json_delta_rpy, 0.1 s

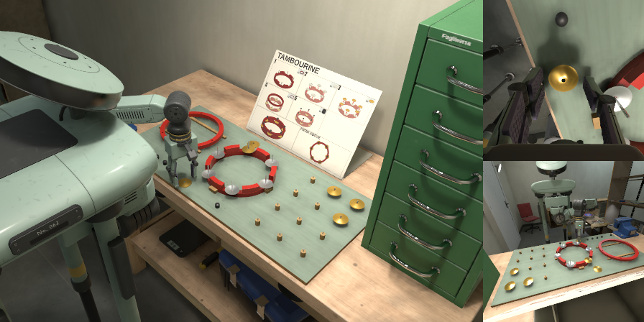R 480 107 41, 0 0 -100, 97 -24 0, 54. Base. Camera -160 -754 929, 57 55 -62, 70 -71 1

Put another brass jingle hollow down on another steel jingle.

{"arm": {"position": {"x": 0.0, "y": -0.1, "z": -0.9}, "rotation": {"roll": 0.0, "pitch": 0.0, "yaw": -4.2}}}
